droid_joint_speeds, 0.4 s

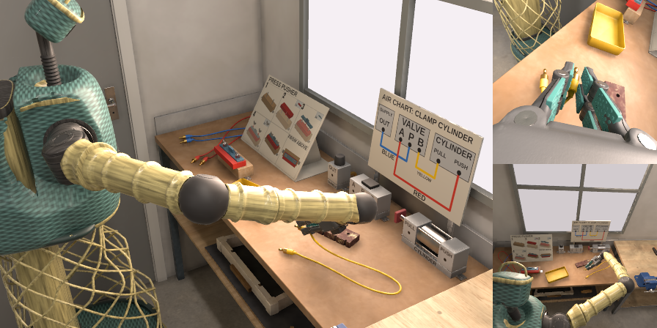R joints 104 57 53 77 154 89 -119, 717 -406 92, -42 68 -60, 85 53 1, 15. Torso joints 628. Camera 205 -1719 1109, 21 84 -49, 96 -27 -5

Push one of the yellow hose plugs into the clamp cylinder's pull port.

[0.04, 0.39, 0.22, 0.22, 0.07, -0.74, 0.63, 1.00, 0.001]
